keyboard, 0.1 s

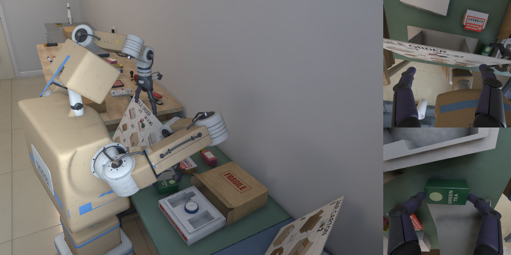R -61 818 943, -7 98 19, -93 0 -36, 86, tips 0 -53 146, 0 50 147. L -177 557 1149, 0 100 0, 65 0 -76, 126, tips 0 75 146, 0 -74 147. Base. Camera 1684, 3 50 87, 100 -5 0

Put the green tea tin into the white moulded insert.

R> x18 thumb 0 10 -4 index 0 -6 -3
